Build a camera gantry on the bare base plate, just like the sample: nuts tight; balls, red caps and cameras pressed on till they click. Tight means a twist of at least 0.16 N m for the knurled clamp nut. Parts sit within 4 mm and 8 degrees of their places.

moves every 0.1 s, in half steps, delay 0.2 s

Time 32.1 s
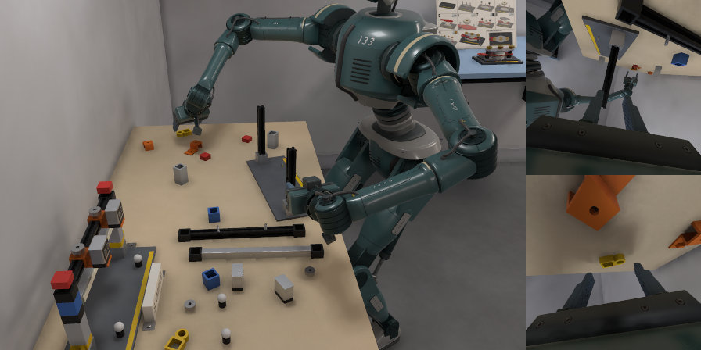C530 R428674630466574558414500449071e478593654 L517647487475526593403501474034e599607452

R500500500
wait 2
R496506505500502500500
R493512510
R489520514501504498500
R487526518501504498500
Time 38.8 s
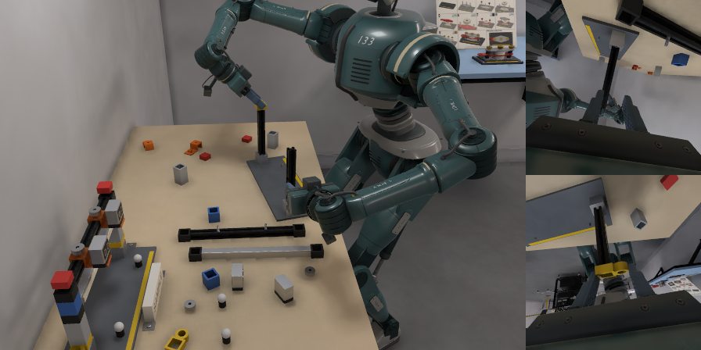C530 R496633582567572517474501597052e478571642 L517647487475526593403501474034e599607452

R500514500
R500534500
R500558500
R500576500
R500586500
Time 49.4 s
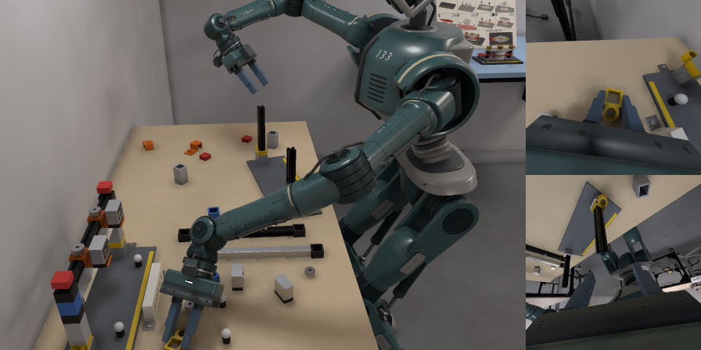C530 R496621583560575472542500591067e523568643 L455681399473567431407501537029e535608432

L511450526500518500500
L521436543500530500500e548448448
L530426564500542500500
L538422580501554498500
L542422591501560498500
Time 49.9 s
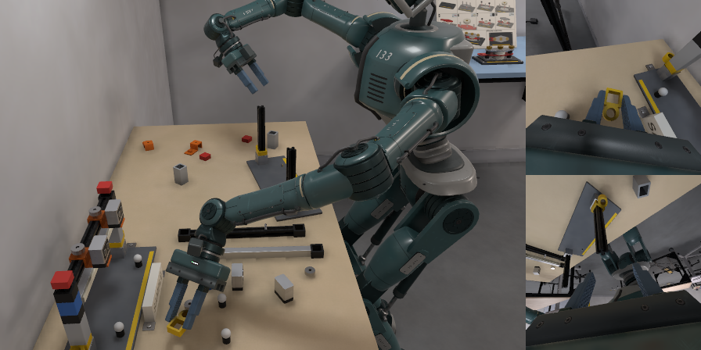C530 R496621583560575472542500591067e523568643 L458668406461567436415501553029e546597421

L543426597500564500500
L545430601500566500500
L549438606501568498500
L554446612501570498500
L558456617500574500500
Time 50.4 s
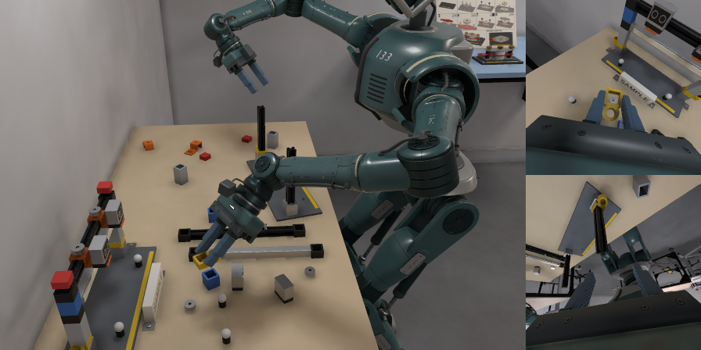C530 R496621583560575472542500591067e523568643 L470648432434567468457501590029e569591410

L561462620502578501500
L562464621503578500500
L564462622501578498500
L567462622500578500500
L568464620502578501500
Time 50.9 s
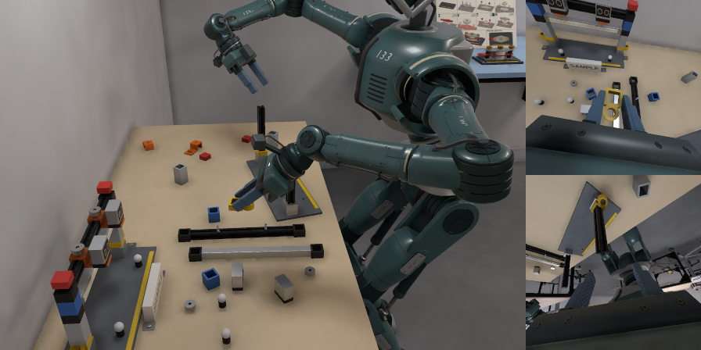C530 R496621583560575472542500591067e523568643 L486637463429568518524500597029e584591407

L569462618503578500500
Re500502500 L570462617503576500500e465482504
L570468611500572500500
L563476599500566500500
L551492575501552498500
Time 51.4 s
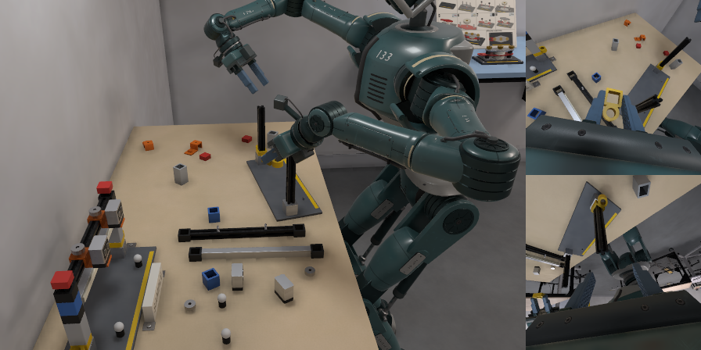C530 R496621583560575472542500591067e523569643 L505627494457567560581500558029e579588408

L533504549503536500500
L517512527503520500500
L506514509
L502510501
hold
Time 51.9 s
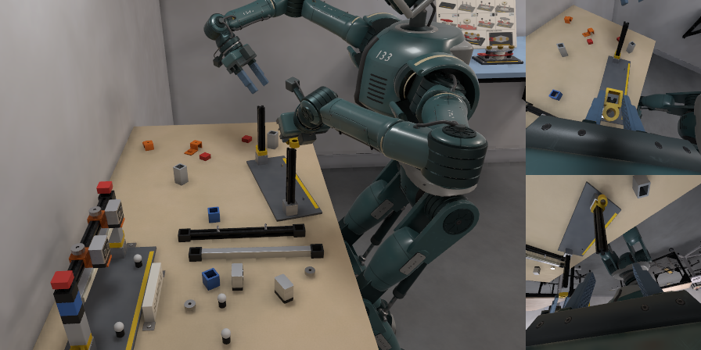C530 R496621583560575472542500591067e523569643 L515627509481567572596499526029e570587409

hold
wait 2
L498502499
L497506500500502500500
L499508502
L500508500
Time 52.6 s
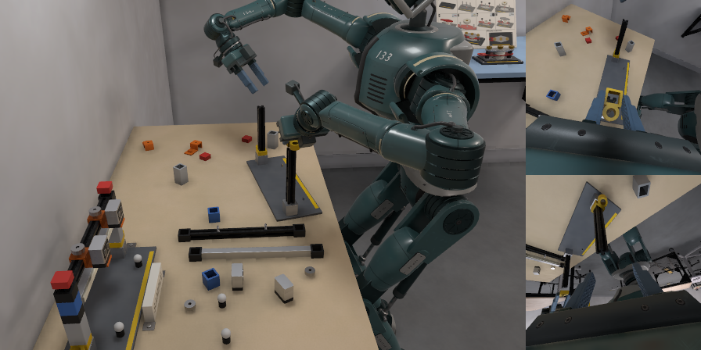C530 R496621583560575472542500591067e523569643 L515628509481567572596499526029e570587409

L500508500
L500510500
L500510500499502502500
L500508500
L500508500500500500500
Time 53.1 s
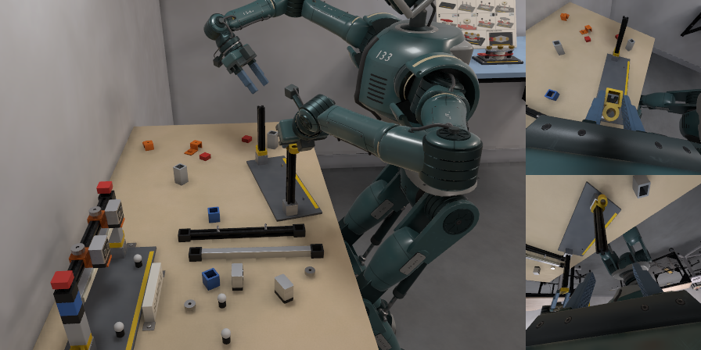C530 R496621583560575472542500591067e523569643 L515631509482567572597499525029e570587410

L500508500
L500508500
L500508500
L500506500
L500504500
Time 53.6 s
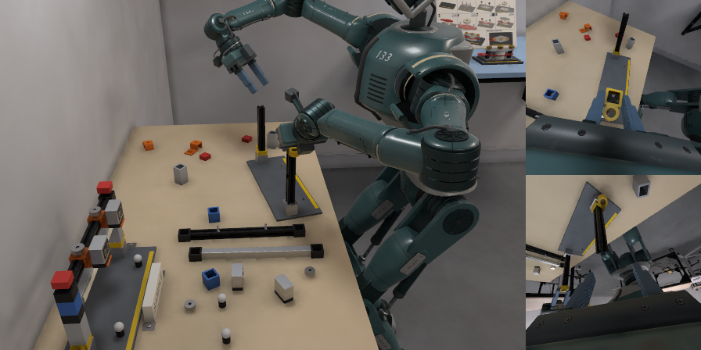C530 R496621583560575472542500591067e523569643 L515633509482567572597499525029e569588410

hold
hold
hold
L500514500
L501532498
L501558498
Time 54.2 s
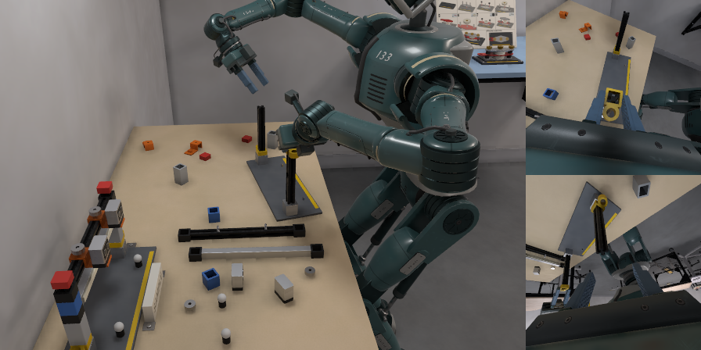C530 R496621583560575472542500591067e523569643 L515633509482567572597499525029e569588410

L500576500e488512503
L500586500
L500586500
L503588500
L501584498
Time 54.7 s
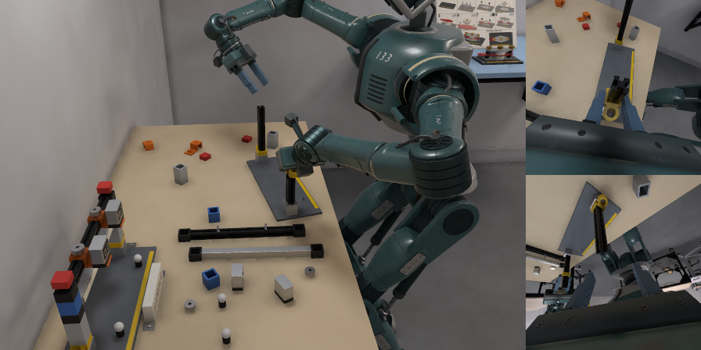C530 R496621583560575472542500591067e523569643 L515652509482567572597499525029e565593411

L501568498
L501552498
L501532498
L500516500
L500506500
